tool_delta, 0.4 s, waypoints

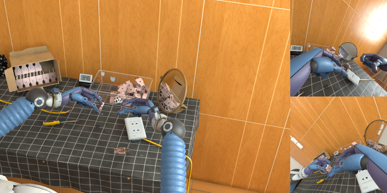R -49 1159 1330, -96 19 22, 22 0 97, 22, tips 16 14 144, 15 67 142, 6 36 80, -9 31 70. L -150 1198 1379, 88 38 -30, -35 8 -93, 10, tips 16 -25 144, 15 -65 142, 6 -35 75, -9 -35 60. Camera 1936, 2 64 77, 100 -3 0

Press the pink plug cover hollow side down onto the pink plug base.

R503504516500516500498t499502500i500500500m500499500r500500500 L517511501510532491490t498495500i501506499m501500497r500501501
